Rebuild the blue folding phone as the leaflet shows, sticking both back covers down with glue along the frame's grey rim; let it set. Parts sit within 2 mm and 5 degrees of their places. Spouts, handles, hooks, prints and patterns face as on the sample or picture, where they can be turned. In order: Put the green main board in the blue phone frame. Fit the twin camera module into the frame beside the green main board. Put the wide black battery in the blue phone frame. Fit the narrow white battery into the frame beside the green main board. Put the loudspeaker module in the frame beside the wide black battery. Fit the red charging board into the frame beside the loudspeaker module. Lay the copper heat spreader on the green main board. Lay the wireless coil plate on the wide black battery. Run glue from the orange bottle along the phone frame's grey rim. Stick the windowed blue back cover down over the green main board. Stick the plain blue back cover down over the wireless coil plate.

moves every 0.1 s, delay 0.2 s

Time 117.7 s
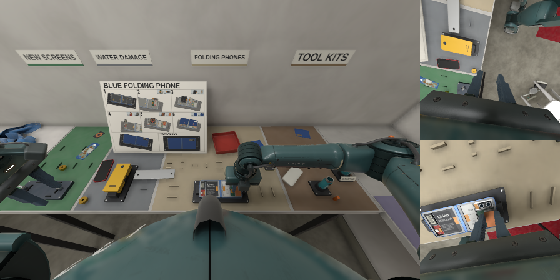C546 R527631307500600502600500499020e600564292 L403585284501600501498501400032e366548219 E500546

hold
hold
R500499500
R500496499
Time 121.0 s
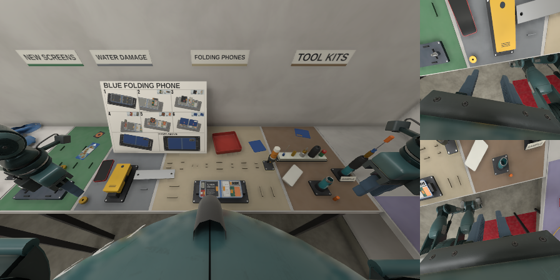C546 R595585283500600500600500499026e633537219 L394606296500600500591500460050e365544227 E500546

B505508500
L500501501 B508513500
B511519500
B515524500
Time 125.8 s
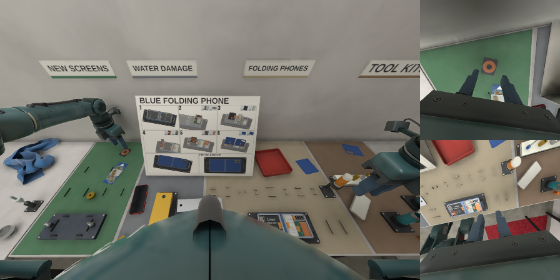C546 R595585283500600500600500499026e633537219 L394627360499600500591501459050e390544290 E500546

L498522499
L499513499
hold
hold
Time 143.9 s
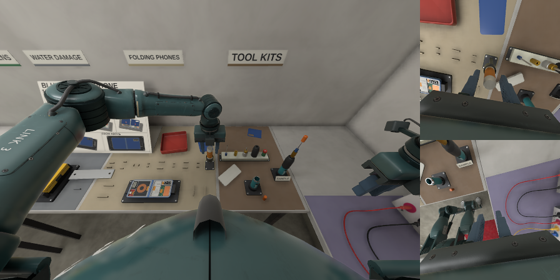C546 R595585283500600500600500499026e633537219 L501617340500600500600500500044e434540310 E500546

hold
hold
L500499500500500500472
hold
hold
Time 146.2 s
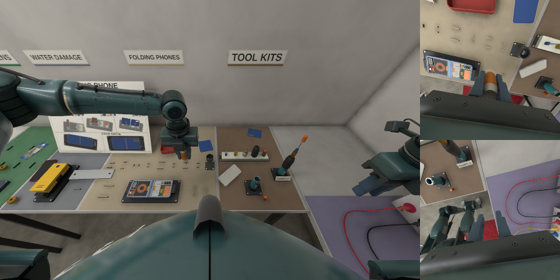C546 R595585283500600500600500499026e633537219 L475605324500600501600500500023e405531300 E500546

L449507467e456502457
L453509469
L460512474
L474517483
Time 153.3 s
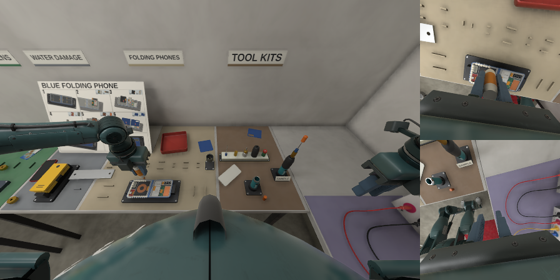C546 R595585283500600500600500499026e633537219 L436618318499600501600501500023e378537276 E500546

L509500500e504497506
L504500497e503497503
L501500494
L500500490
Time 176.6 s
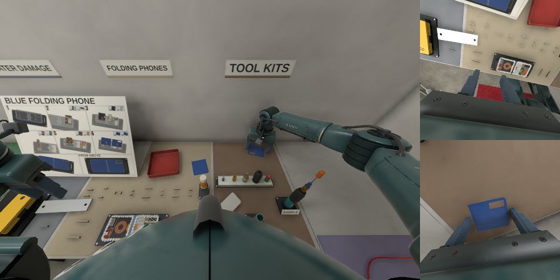C546 R561638362501600501404500528086e592562297 L404585284500600500600500500046e366545220 E500546

R500506500500500500482
hold
hold
hold
hold
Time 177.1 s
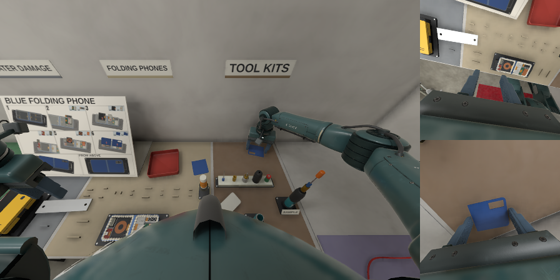C546 R561638362501600501404500528076e592562298 L404585284500600500600500500046e366545220 E500546

hold
R500506499500500500490
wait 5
R501500499
R501492499
R500479500
R499466499
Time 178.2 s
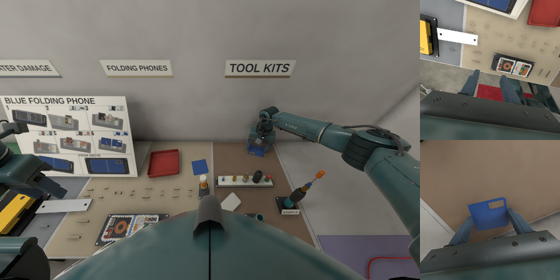C546 R561638362501600501404500528076e592562297 L404585284500600500600500500046e366545220 E500546

R500454500
R500447499499501500500
R499445494499507500500
R496451487500515500500
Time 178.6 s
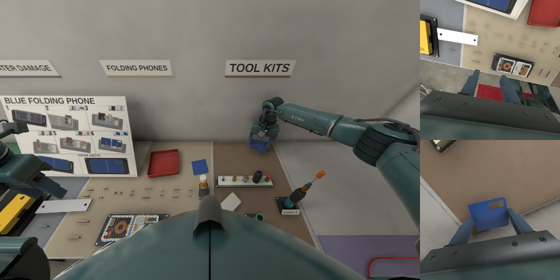C546 R560625362501600501404500528076e596556297 L404584283500600500600500500046e366545220 E500546

R496466481500522500500
R495480478499526501500
R495488478499528500500
R495492478499528500500
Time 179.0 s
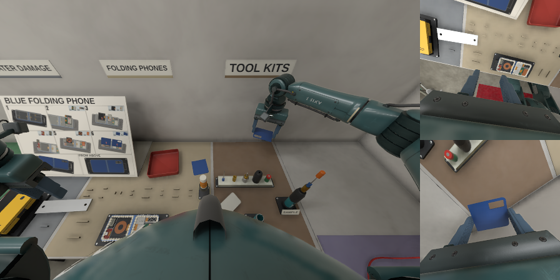C546 R559605357501600501412500547076e602547295 L404585284500600500600500500046e366545220 E500546

R495494478499528500500
R494496478499528501500
R494498478499528501500
R495499477500528500500
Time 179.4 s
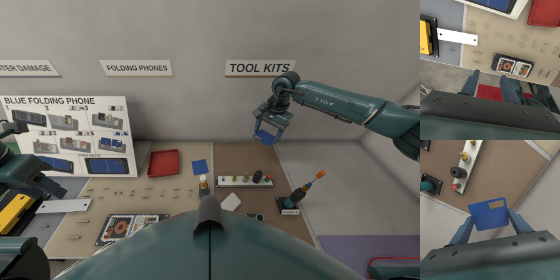C546 R557601347501600500438501578076e606546291 L404585283500600500600500500046e366545220 E500546

R495499477500528500500
R495498478499528500500
R495498478499528500500
R494499478500529500500
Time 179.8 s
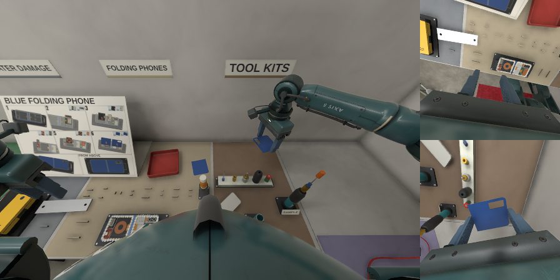C546 R554600337500600500475500597076e610547288 L404585283500600500600500500046e366545220 E500546

R494499478500528500500
R494498478500527500500
R495498478499527500500e505498495
R495499478498528500500e506496495
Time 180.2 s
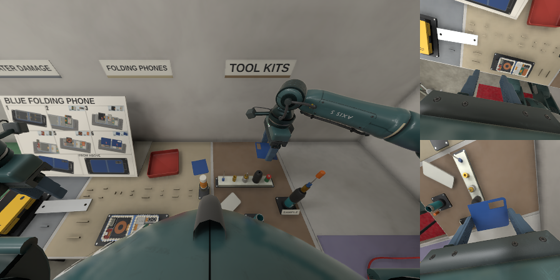C546 R552599328500600500517500599076e613548285 L404585283500600500600500500046e366545220 E500546

R495499478499528501500e504499495
R495498478500528501500
R495498477500528500500
R494498477499529500500
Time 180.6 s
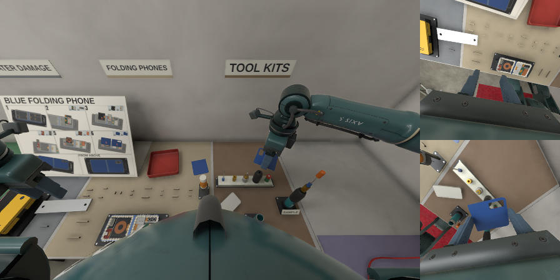C546 R550598318500600499555501584076e615547283 L404584283500600500600500500046e366545220 E500546

R494498478499529500500
R495497479499528500500
R495497479500528499500
R494497479500527499500
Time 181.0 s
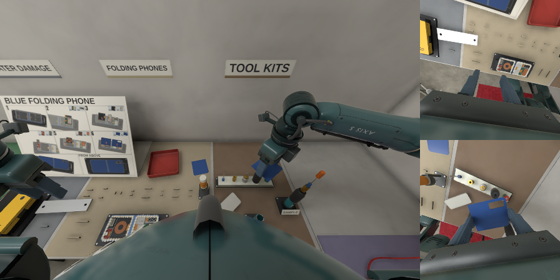C546 R547598309499600499584501554076e617548281 L404585283500600500600500500046e366545220 E500546

R494497480499524500500
R496497483499521500500
R497498487499516500500
R498499490500511500500
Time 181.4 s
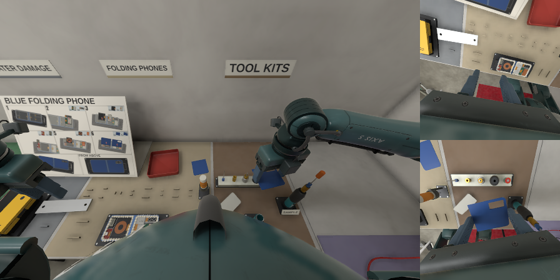C546 R545596300499600500598501518076e617548280 L404585283500600500600500500046e366545220 E500546

R499499495500506500500
hold
R500500500
hold
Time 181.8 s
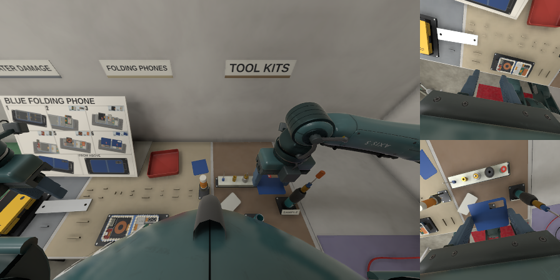C546 R544596296499600499600501500076e617548280 L404585283500600500600500500046e366545220 E500546

hold
B500502500
B499505500
B498508500
B497512500
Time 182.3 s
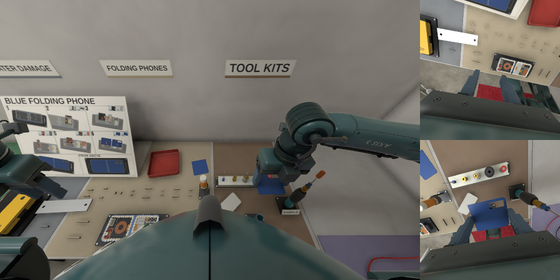C546 R544596295499600499600501500076e617548280 L404585283500600500600500500046e366545220 E500546

B497516500
B496519500
B495521500
B495524500
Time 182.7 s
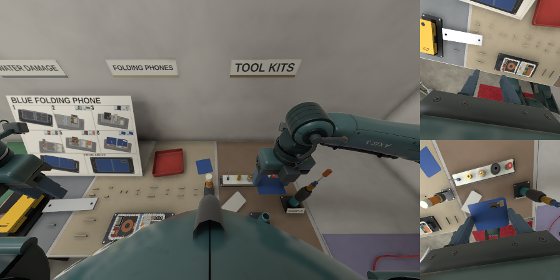C546 R544596295499600499600501500076e618548280 L404585283500600500600500500046e367545220 E500546

B495527500
B494530500
B493532500
B492534500
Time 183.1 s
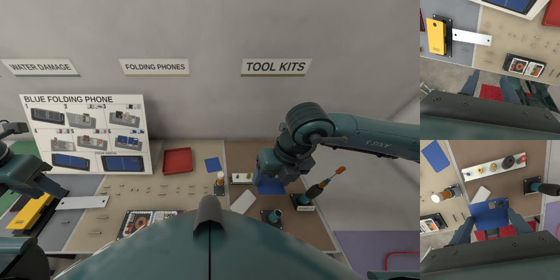C546 R544596295499600499600501500076e618548280 L404585283500600500600500500046e367545220 E500546

B492535500
B492537500
B492538500
B492539500
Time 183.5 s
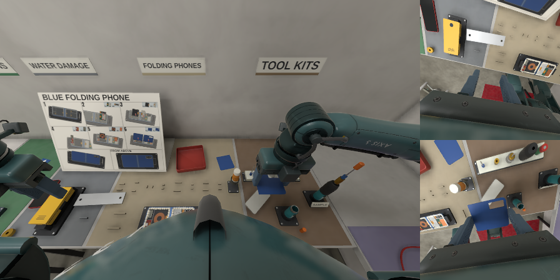C546 R544596296499600499600501500076e619548281 L404585283500600500600500500046e368545220 E500546

B492539500
B492539500
B492539499
B492539499
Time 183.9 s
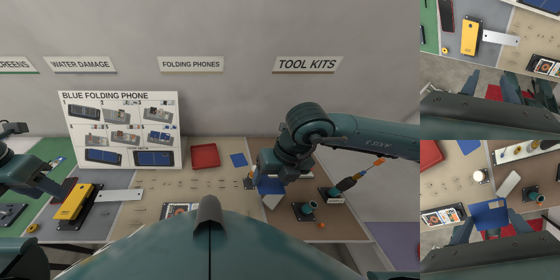C546 R544596295499600499600501500076e619548281 L404585283500600500600500500046e368545220 E500546

B492538500
B492537500
B492535500
B493533500
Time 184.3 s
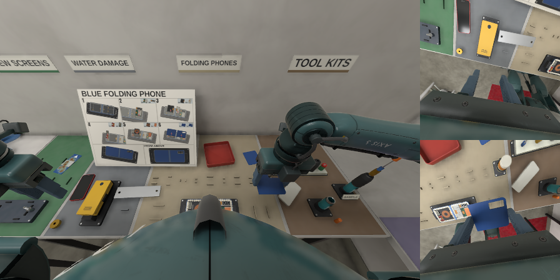C546 R544596295499600499600501500076e619548281 L404585283500600500600500500046e368545220 E500546

B493532500
B494530500
B494527500
B495524500
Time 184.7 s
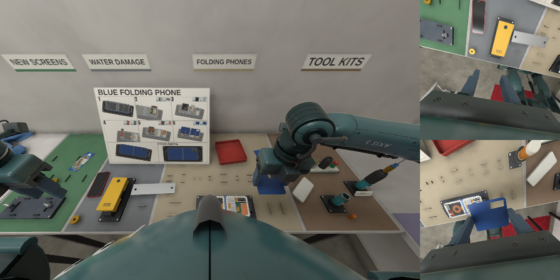C546 R544596295499600499600501500076e618548281 L404585283500600500600500500046e368545220 E500546

B496521500
B496518500
B497515500
B497512500
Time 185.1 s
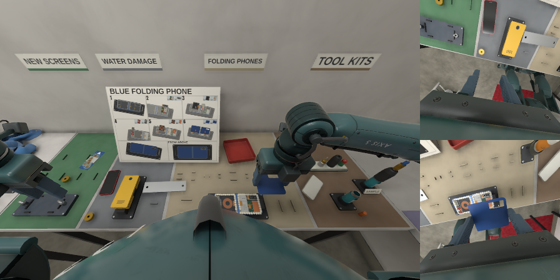C546 R544596295499600499600501500076e618548280 L404585283500600500600500500046e367545220 E500546

B498509500
B499505500
hold
hold
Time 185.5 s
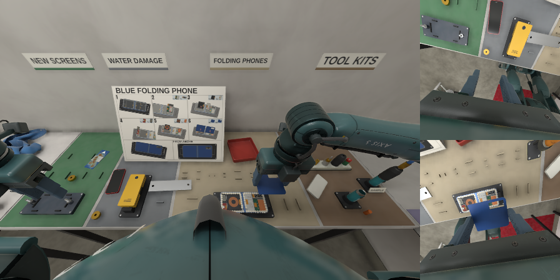C546 R544596296499600499600501500076e617548280 L404585283500600500600500500046e366545220 E500546

hold
hold
R499512500
R498526500
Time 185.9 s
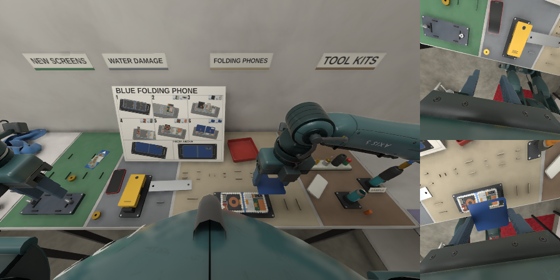C546 R544596295499600499600501500076e617548280 L404585283500600500600500500046e366545220 E500546

R497540500
R496549500501500499500
R497552499
R497548499501500500500
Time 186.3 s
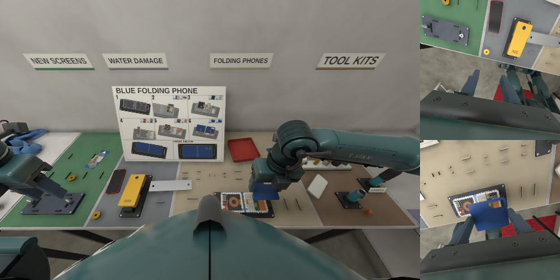C546 R543608296500600499600500500076e616553280 L404585283500600500600500500046e366545220 E500546

R498537499
R499525499
R500513500
hold
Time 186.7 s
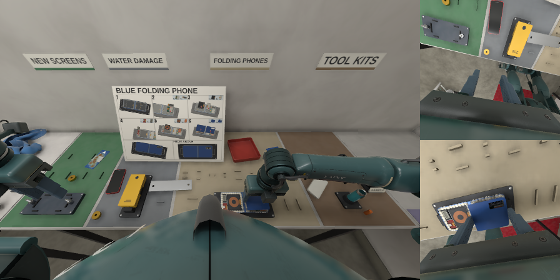C546 R542627295501600500600499500076e614563279 L404585283500600500600500500046e366545220 E500546

hold
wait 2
R500502500
R500503500500501500500
R500503500e500498501
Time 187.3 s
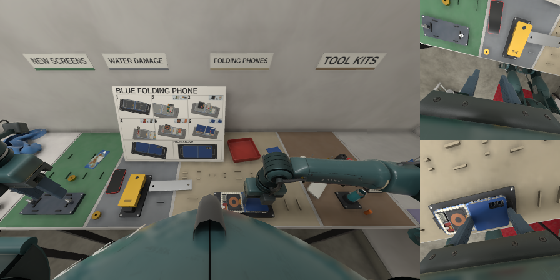C546 R542629295500600500600500500076e614564278 L404585283500600500600500500046e366545220 E500546

hold
hold
hold
R501500500
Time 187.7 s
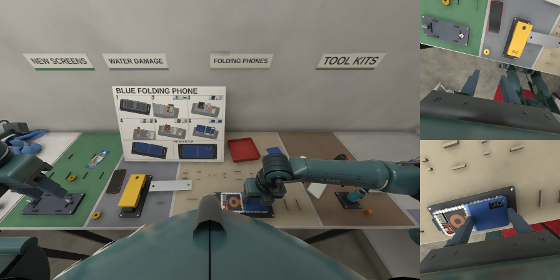C546 R542630295500600500600500499076e614564278 L404585283500600500600500500046e366545220 E500546

hold
R501501500
R500502500
R500503500
hold
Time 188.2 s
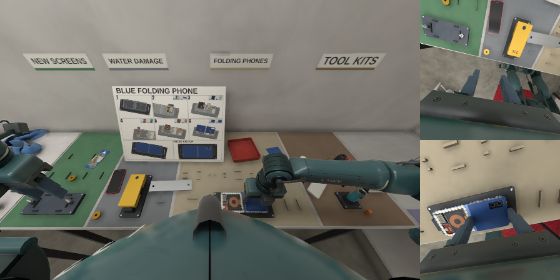C546 R542630295500600500600500499076e614564278 L404585283500600500600500500046e366545220 E500546

R500502500
R500503500
R500500500
hold
hold
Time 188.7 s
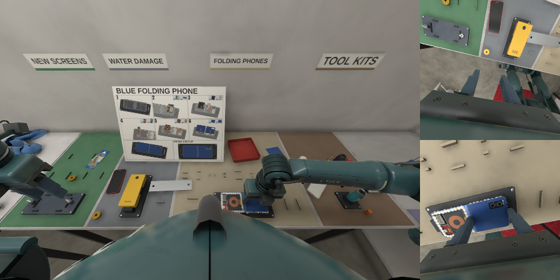C546 R542631295501600500600499499076e614565278 L404585284500600500600500500046e366545220 E500546

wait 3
R500500500500500500510
R500500500500500500506
hold
hold
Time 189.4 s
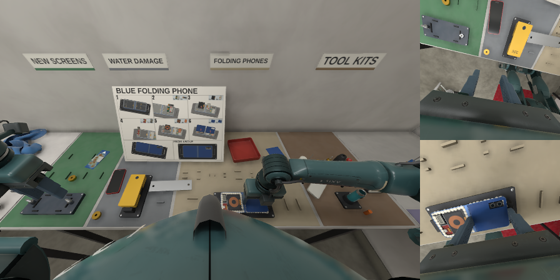C546 R542631295501600500600499499078e614564278 L404585283500600500600500500046e366545220 E500546

hold
R501498500
R501496500
R500496500
hold
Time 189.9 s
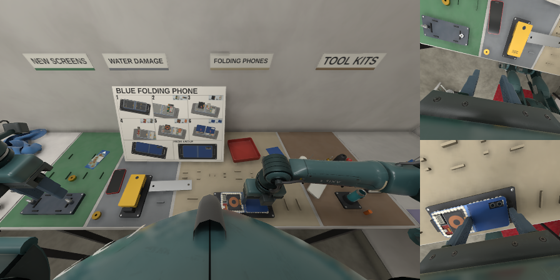C546 R542631295501600500600499499082e614564278 L404585283500600500600500500046e366545220 E500546

hold
R499501500500500500460
R499501500500500500460
R499501500500500500464
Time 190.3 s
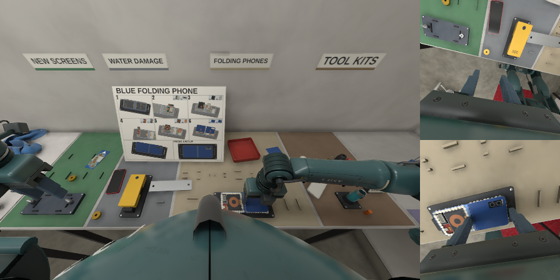C546 R542630295501600500600499499082e614564278 L404585283500600500600500500046e366545220 E500546

hold
R500500500
hold
hold
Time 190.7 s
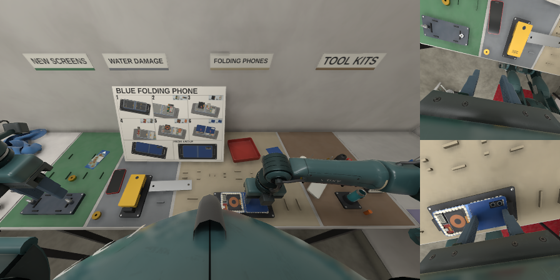C546 R542630295501600500600499499049e614564278 L404585283500600500600500500046e366545220 E500546

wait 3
R500501500
R500502500
R500503500
R500503500
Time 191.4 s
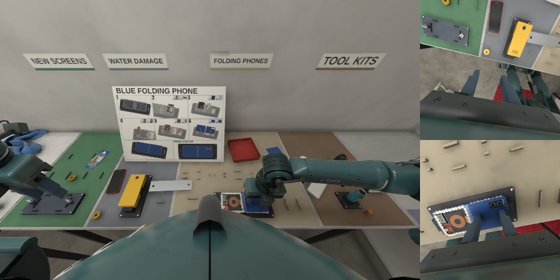C546 R542630295501600500600499499040e614564278 L404585283500600500600500500046e366545220 E500546

R500503500
R500499500
hold
hold
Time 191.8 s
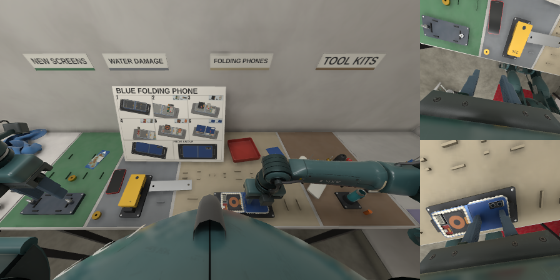C546 R542631295501600500600499499040e614565278 L404585284500600500600500500046e366545220 E500546

hold
hold
hold
R500501500
R500502500
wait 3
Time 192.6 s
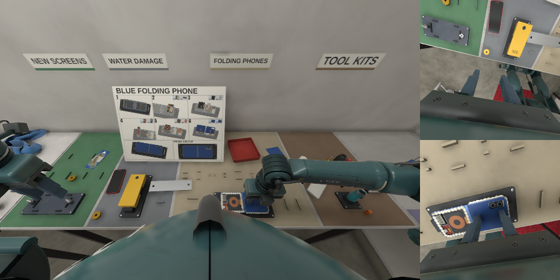C546 R542631295501600500600499499040e614565278 L404585283500600500600500500046e366545220 E500546

R500496500
R500490500
R500484500
R500482499
R500488500
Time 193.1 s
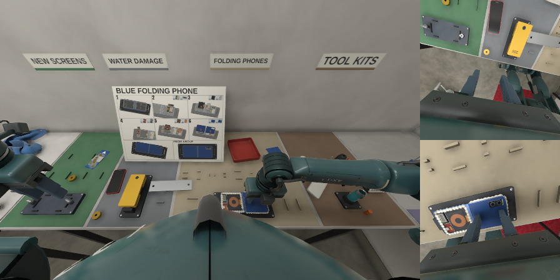C546 R542628295501600500600499499040e614564278 L404585283500600500600500500046e366545220 E500546

hold
hold
hold
R503490504500497500540
R506481510500492500540
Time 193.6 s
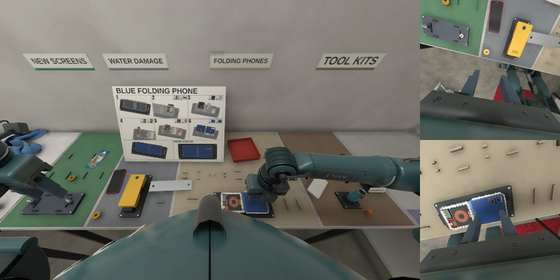C546 R542624295501600500600499499040e614562279 L404585283500600500600500500046e366545220 E500546

R514485521500483500540
R521495531500474500536
R525500538500469500500
R526501541500466500500
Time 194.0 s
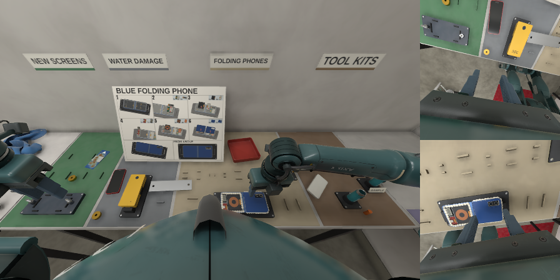C546 R545619300501600500599499512060e616558278 L404585283500600500600500500046e366545220 E500546

R527502541500466500500
R527501541501466500500
R527501541501465500500
R527500541500464500500
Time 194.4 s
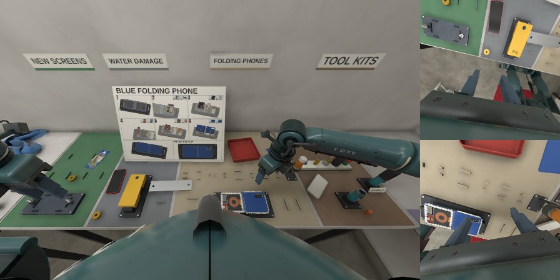C546 R556619316500600500583500556087e618554277 L404585283500600500600500500046e366545220 E500546

R527500541501465500500e495492509
R527501541501465501500e494494509
R527501541501465500500
R526502540500466500500
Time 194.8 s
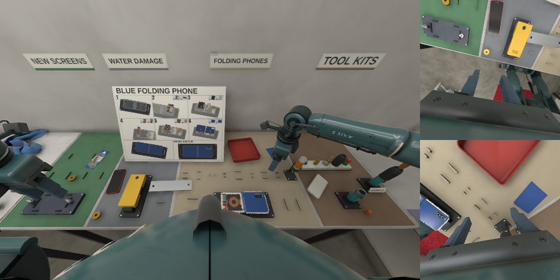C546 R568620334500600500544500590087e617552279 L404585283500600500600500500046e366545220 E500546

R525505537500468500500
R522510532501472500500
R514516521501482500500
R506519509500492499500
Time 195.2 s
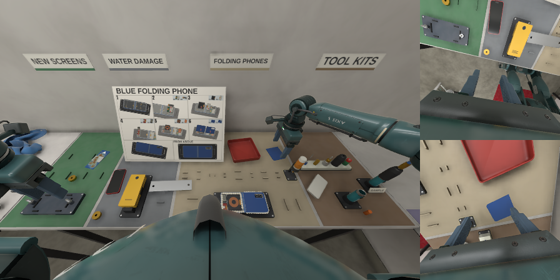C546 R580621351499600499496501600087e612552285 L404585283500600500600500500046e366545220 E500546

R501513502
hold
R501500500501500500500
hold
